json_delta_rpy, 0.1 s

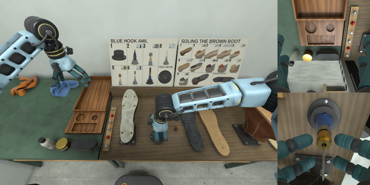R 350 -83 96, 0 0 -100, -99 -14 0, 26, tips 19 -21 109, 19 21 109, -19 20 109, -19 -20 109. L 497 313 286, 0 0 -100, 0 -100 0, 112, tips 19 66 131, 19 -66 131, -19 -66 131, -19 66 131. Base. Camera 133 3 625, 67 1 -74, 2 -100 0

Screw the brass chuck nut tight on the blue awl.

{"right": {"position": {"x": -3.1, "y": -2.6, "z": -0.4}, "rotation": {"roll": 0.1, "pitch": 0.1, "yaw": 12.8}}}
